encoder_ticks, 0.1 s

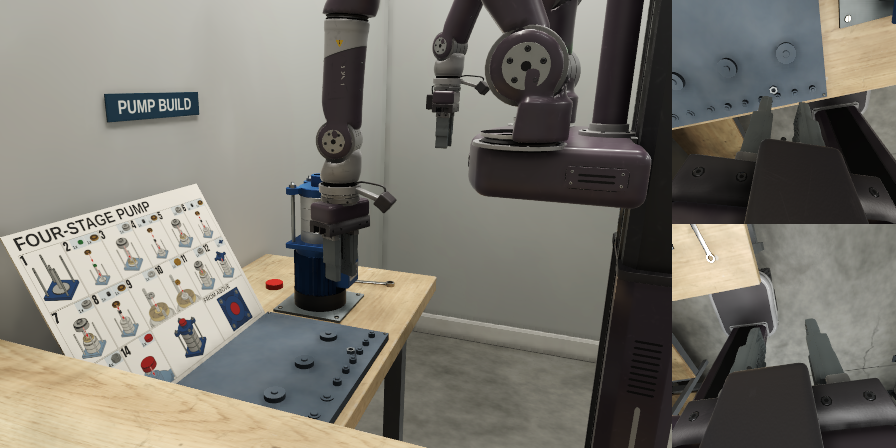R joints 25 0 23 130 1 26 -29, 288 -294 1043, 1 0 -100, 6 -100 0, 44. L joints 7 22 52 103 2 4 -29, 330 219 871, -1 0 -100, -36 -93 1, 26. Torso joints 781. Base. Camera -24 996 1180, 41 -88 -26, -91 -42 0
2335,2051,2315,3527,2059,2340,1714,44,2123,2298,2637,3216,2067,2097,1715,26,781,0,0,2048

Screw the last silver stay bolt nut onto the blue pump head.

2335,2069,2277,3547,2058,2341,1715,44,2170,2324,2751,3120,2088,2047,1783,26,778,0,0,2048
